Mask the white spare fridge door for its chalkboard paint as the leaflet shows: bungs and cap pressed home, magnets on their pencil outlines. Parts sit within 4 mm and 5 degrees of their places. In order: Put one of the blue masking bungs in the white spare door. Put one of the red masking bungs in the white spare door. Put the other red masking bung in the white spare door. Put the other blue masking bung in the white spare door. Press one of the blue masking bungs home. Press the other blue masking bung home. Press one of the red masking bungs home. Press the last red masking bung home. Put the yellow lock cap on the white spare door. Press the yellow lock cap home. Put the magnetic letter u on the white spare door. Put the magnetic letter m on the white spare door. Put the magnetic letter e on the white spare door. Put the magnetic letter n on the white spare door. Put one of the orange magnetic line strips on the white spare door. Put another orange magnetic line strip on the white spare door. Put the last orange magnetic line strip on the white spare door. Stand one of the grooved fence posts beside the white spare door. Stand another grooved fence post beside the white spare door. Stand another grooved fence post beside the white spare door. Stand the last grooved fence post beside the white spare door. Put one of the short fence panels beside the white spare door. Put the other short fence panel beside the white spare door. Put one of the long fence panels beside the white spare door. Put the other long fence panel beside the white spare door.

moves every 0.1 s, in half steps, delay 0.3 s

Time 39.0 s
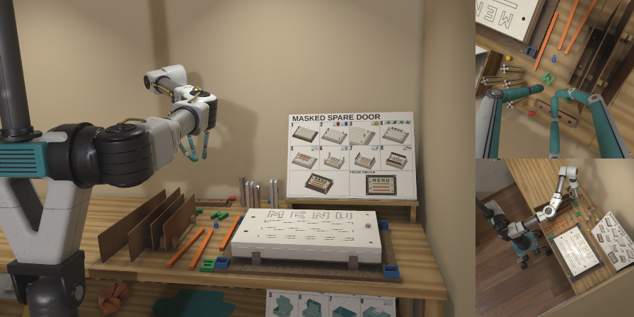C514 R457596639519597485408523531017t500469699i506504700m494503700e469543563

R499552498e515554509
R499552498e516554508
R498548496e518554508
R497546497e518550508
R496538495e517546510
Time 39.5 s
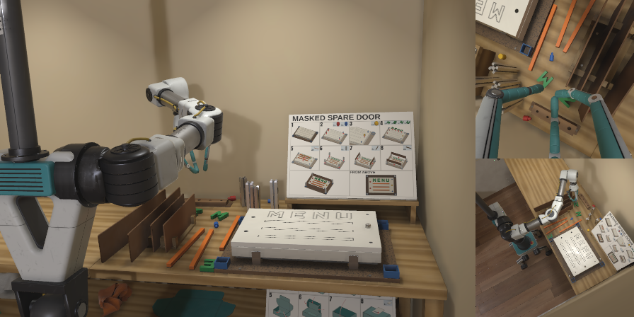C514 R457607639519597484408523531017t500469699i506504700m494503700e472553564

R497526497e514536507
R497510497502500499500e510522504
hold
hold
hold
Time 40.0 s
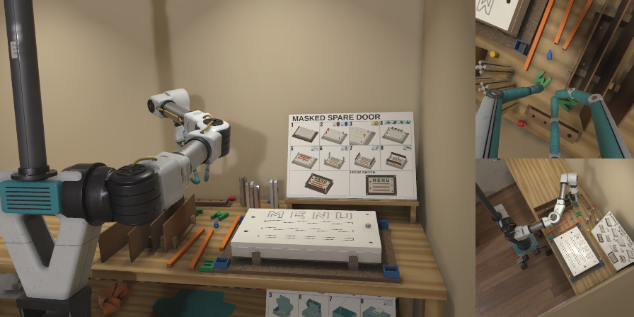C514 R457616639519597484408523531017t500469699i506504700m494503700e477563566

hold
R507514484489494505500e498500501
R518528469476486510500e498494501
R530548451461478516500e498490496
R537562437453472522500e493488503
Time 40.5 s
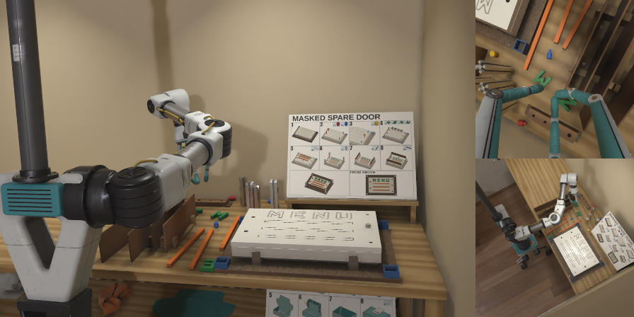C514 R457617638519597484407523530017t500469699i506504700m494503700e478564566

R542570429447468528500e481488508
R543572426446468531500e467496514
R538570435454474530500e460510519
R529566449463480526500e454526521
R519558466476488516500e463534515
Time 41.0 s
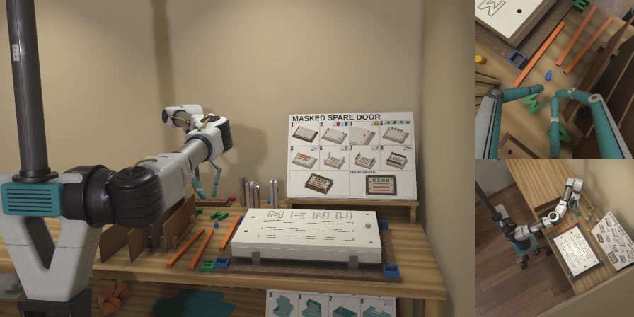C514 R465630623509588454401513504017t500469699i506504700m494503700e477561566

R509552479489492509500e474534515
R501532491e485526511
hold
hold
hold
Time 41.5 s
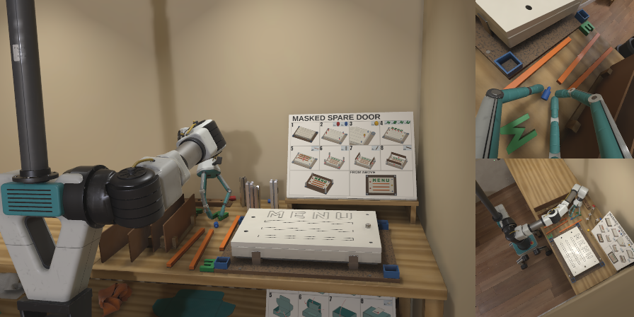C514 R469642616504580440400499493017t500469699i506504700m494503700e471565568

hold
R496512495
R495526493501500497500
R496532495
R500526496
R501516497
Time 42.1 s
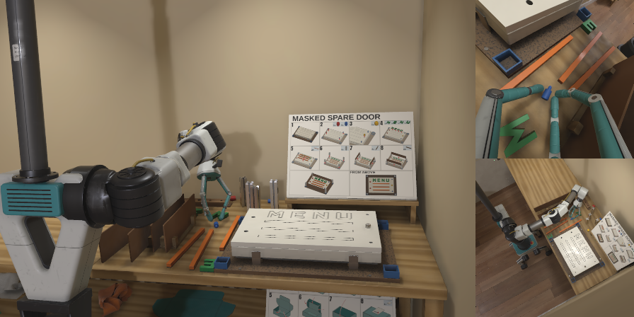C514 R469643616504580440400500493017t500469699i506504700m494503700e471566568

hold
hold
hold
Rm498499501
hold
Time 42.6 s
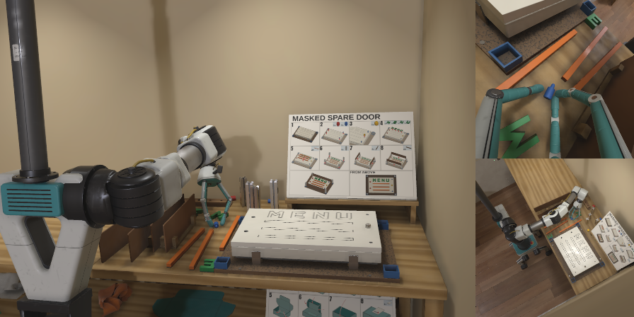C514 R469648616505580440400501492017t500469699i506504700m495503699e471569569

Rm497499502
Rt500504500i496498499m502498500
Rt500505500
Rt500505500m502498500
Rt500505500m502499500
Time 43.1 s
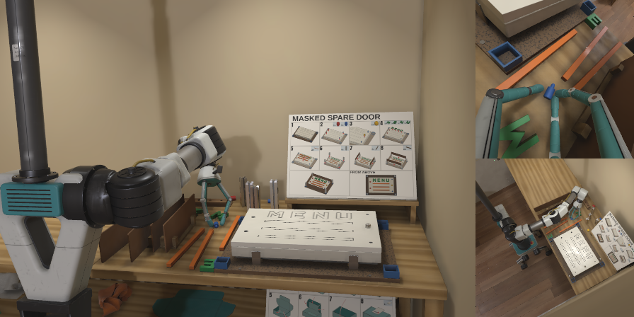C514 R469648616505580440400501492016t500470699i506503700m496503700e471569569

Rt500505500
Rt500501500i497499499
Rt500503499i492496497m507496497
Rt500508497i486493494m512492494
Rt500510497i485492493m514492494
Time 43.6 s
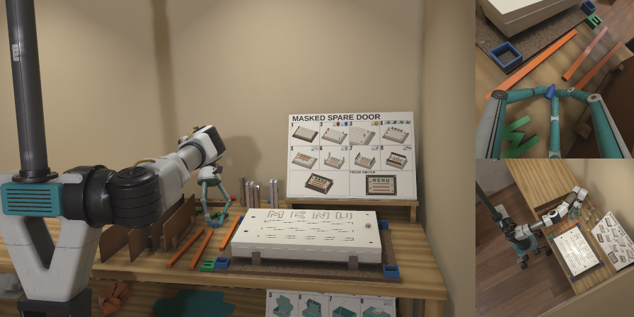C514 R469648616505580440400501492011t500476700i506502700m496502700e471569569

Rt500506498i488495495m510494495
R497496497m510494496
R497490497
R497484497
R498480496
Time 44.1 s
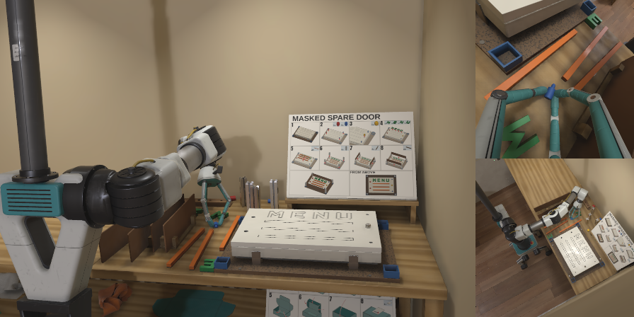C514 R469648616505580440400501492009t500477699i505501700m497502699e471569569

R498480494
hold
R497490497
R497494497
hold
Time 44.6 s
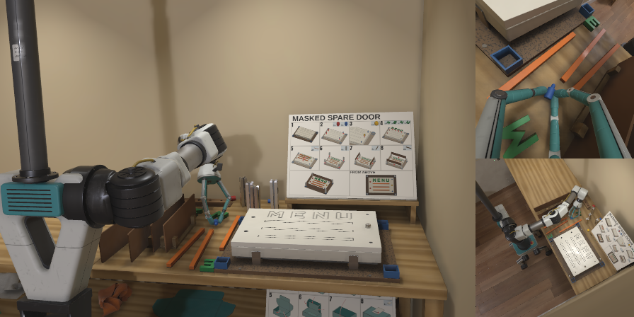C514 R469645616505580440400501493009t500477699i505501700m497501700e472567568

hold
hold
R498474496
R500448496e497476497
R510418492502504495500e507452491
R524406486505508487500e517434484
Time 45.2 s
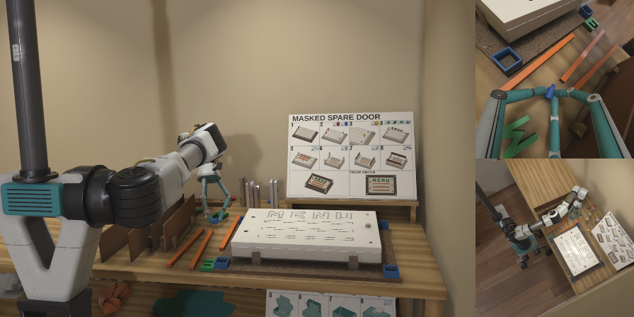C514 R469645615505580440400501492009t500477699i505501700m497501700e472567568

R545412479511512478500e539428473
R567426473514518471500e551428462
R587450464519524462500
R604468459523528456500
R615482455528532452500e579444433
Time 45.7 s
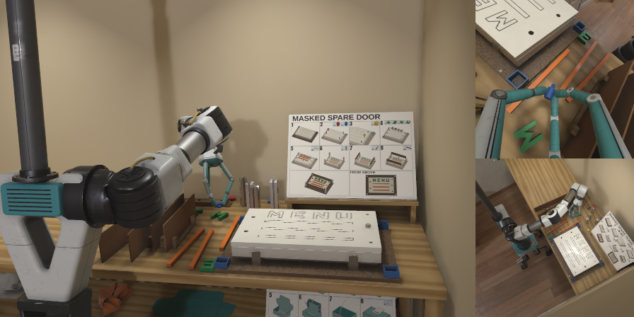C514 R477627613510582444401512499009t500477699i505501700m497501700e479551563

R622488454530534451500e573450429
R622492454534534451500e570456428
R622496454534534451500e570470424
R620494455537534453500e580492420
R619494453538534456500e581506419
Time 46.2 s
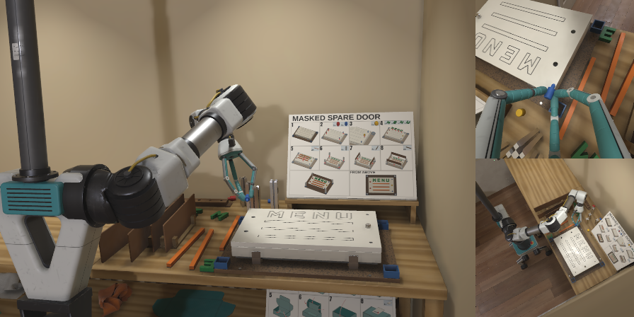C514 R503623605528586457414542528009t500477699i505501700m497501700e496538547

R619496453541532457500e585522413
R622496454542532459500t500507498i488495495m511494495e581530413
R620496455543532458500t500506498i489495495e581548408
R622496454546532459500t500506499e579562407
R622496454547532461500t500507499i487494495m512494495e572566406
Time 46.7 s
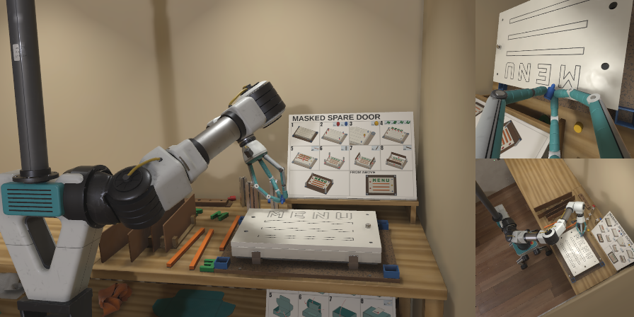C514 R529623597546584471438554558009t500477699i505501700m497501700e510537532

R622496454550530464500i488495495m511494495e565572404
R622496454551528466500t500506499i489495496e556578406
R620498455551528466500e551584403
R620496455552526468500t500506498
R614498457552524470500t500507498i487495495m512494495
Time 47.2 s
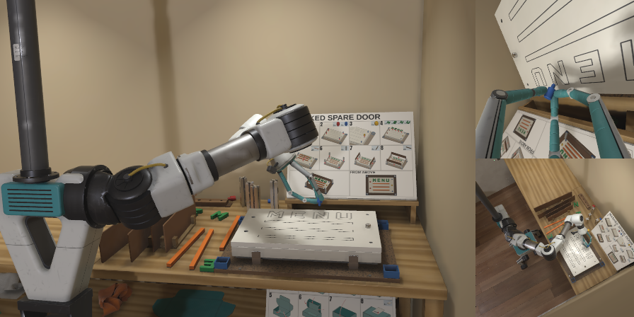C514 R560622588565575488473538589009t500477699i505501700m497501699e530552507

R600496463546520475500t500506498i489495495m510495495e519560425
R578498470537516479500e512546445
R552508479524510486500
R530516488516506491500
R512516493
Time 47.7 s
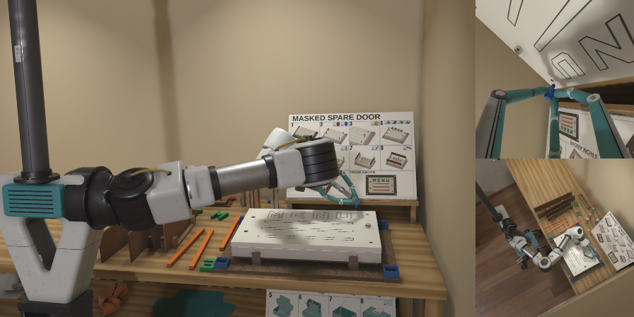C514 R584621581577564499493509599009t500477699i505501700m497501699e535564491

hold
hold
hold
R496504502500498500500
R498512505499498503500
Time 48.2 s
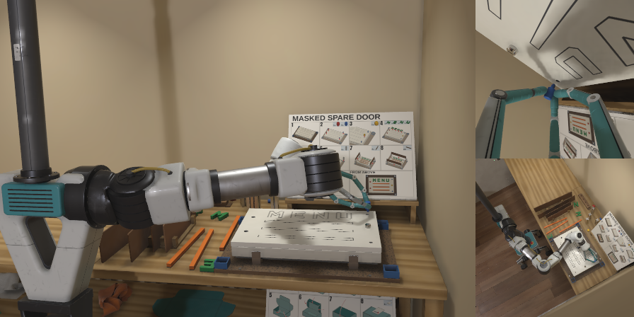C514 R590624579580560502497500600009t500477699i505501700m496501699e536569486

R498516505
R497516503
hold
hold
Ri489495495m512494495
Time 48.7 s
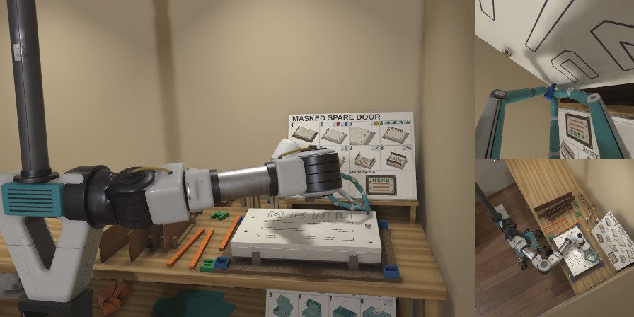C514 R590627580579561503496501600009t500477699i505501700m496501699e536569487

Rt500508498i487494495m513493495
Rt500509498i486494494m514493494
R499502498t500512497i482491492m518491492
R501512497t500519494i474487486m526486486
R501520497t500520493i473486485m528485485
R501520497
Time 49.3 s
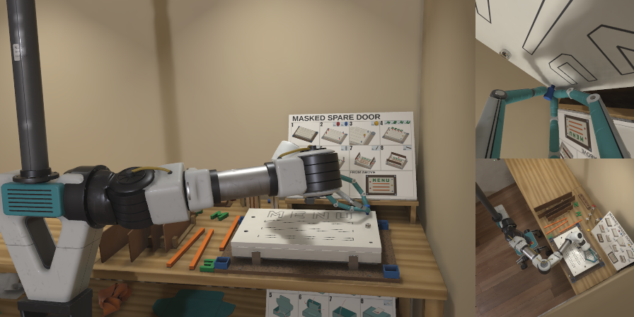C514 R590627580579561503496501600008t500477699i504501699m496501699e536569487

Rt500519494
R499504498
R499498498
Ri474485486e500508496
R499498498
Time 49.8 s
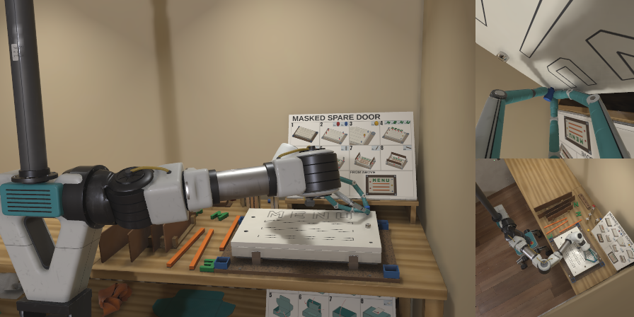C514 R590629580580560503496500600007t500479697i503501699m496501699e536570488

hold
hold
hold
Rt500491500i502502500m498502500
Rt500492500i502502501
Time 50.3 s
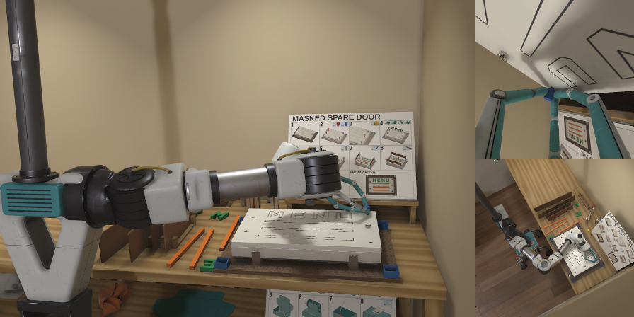C514 R590629580579561502496501600007t500479698i503501699m496501699e536570487

Rt500492500
Rt500490500i503503501m501501500
Rt500495500i505503501
Rt500499500i506503501
Ri507503502
Ri508503502
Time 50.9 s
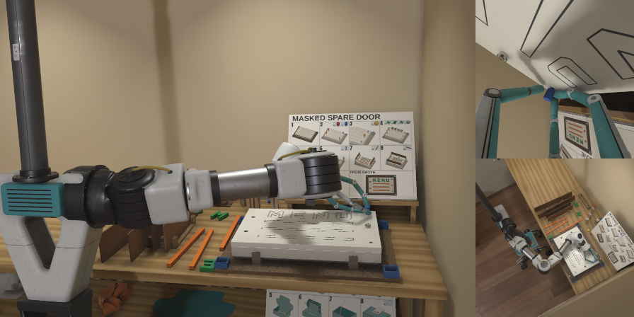C514 R590629580579561503496500600017t500469697i504503699m493503700e536570487

Ri508502502
Ri509502502
Ri509502503
hold
Ri508501503
hold
R496498502i508501502
R494496502
R487482501i508502501
R477468501i507503501
R462464507501500502500i504503500
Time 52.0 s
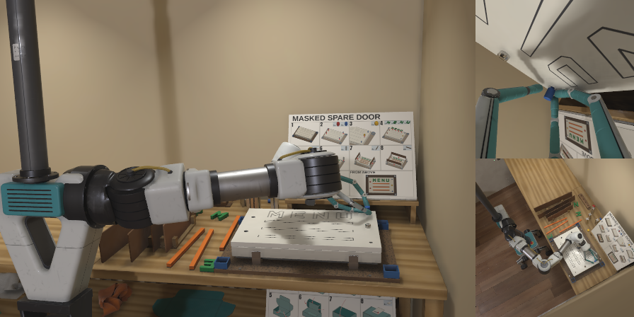C514 R590628580579561503496500600018t500467697i506503700m494504700e536570487

R448470515500500506500t500499501i496500499
R427482532500502511500t500498502i494499499
R408486544502502514500i494498499
R393490555502502516500t500498501e487480568
R385490558502502516500e483474570
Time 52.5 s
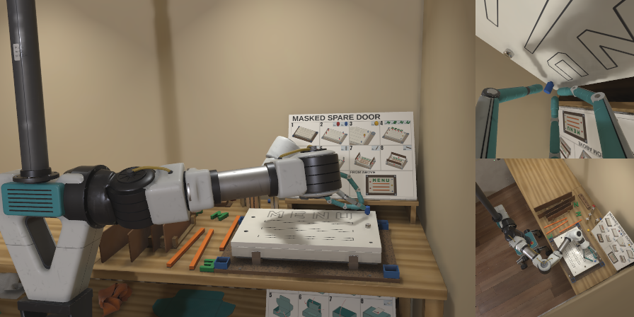C514 R583624582578563503496500600022t500467698i510505700m494504700e536569490

R382490559501504519500
R382488559501504519500
R382490559501504519500
R381492558501502519500e469482578
R382492559501502519500e465478577
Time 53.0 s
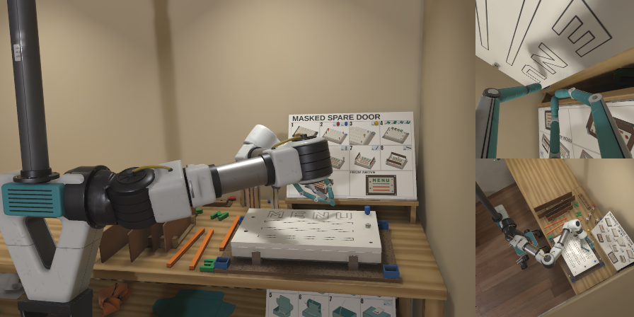C514 R562623593571571503498498600020t500464699i506504700m494503700e533565502

R382490559501504519500
R382490559501504519500
R382492559501504519500
R384492559501504519500e453492571
R384490559503502518500e449486571
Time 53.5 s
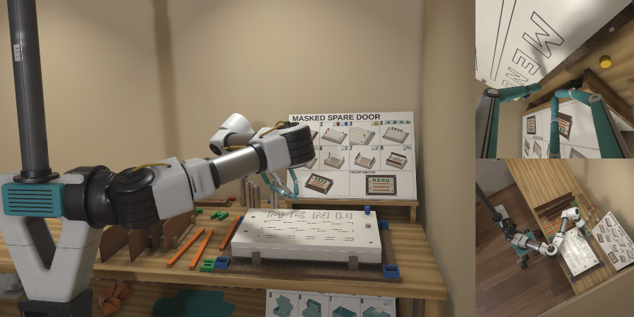C514 R536622606560580502501497600020t500464699i506504700m494503700e526560520

R382490559503502518500
R382490559501504519500
R381492558501504519500
R382494559501504519500
R382492559501502519500e430498566
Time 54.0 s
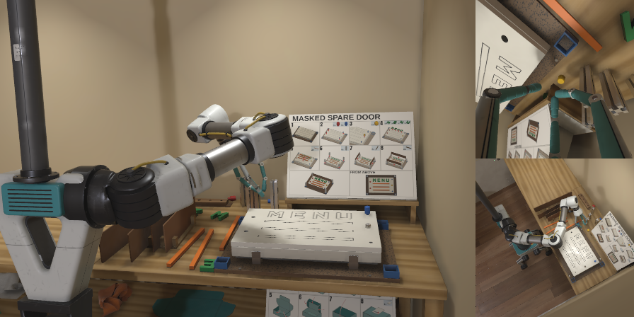C514 R510621620548587501504496600020t500464699i506504700m494503700e515557536

R384492559501502519500e426496563
R384492559501504519500e423498560
R384492559501504519500e420504557
R382494559501504519500e411506558
R382492559501504519500
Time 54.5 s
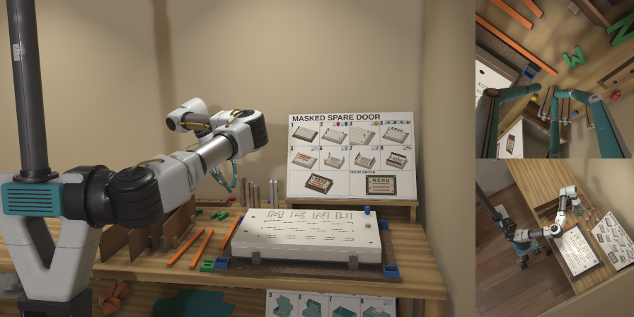C514 R481620634534594500507497600020t500464699i506504700m494503700e496556554

R382492559501504517500
R383492557501504517500
R388494554502504516500
R398496551502502516500
R417502540502502514500
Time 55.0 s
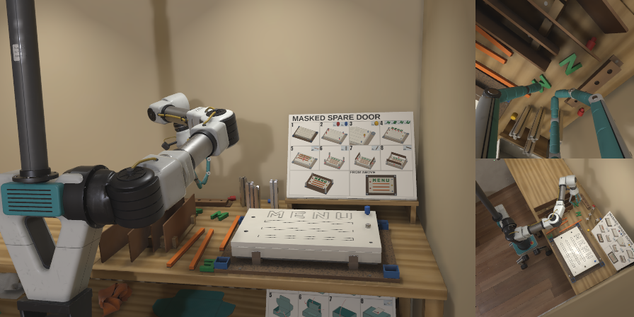C514 R457620647522598499511499599020t500464699i506504700m494503700e480557564

R437514530502502510500
R459526517e451516513
R477534507501500502500e476516504
R490524502501500502500
R496512500
